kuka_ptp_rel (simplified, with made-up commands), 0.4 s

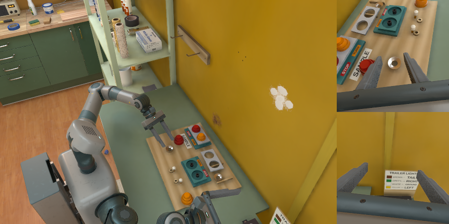R joints 64 113 -17 142 76 -67 -117, 421 -497 1230, 93 -22 -29, -25 -97 -5, 128. L joints 79 63 -72 132 -80 54 -11, 486 129 924, 16 -70 -69, -98 -22 0, 56. Torso joints 561. Base. Camera 27 -756 2064, 35 65 -68, 85 -52 -5

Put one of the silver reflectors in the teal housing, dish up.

L: PTP_REL {A1 -3.20, A2 -1.16, A3 -1.71, A4 0.27, A5 -4.89, A6 -2.28, A7 0.85}
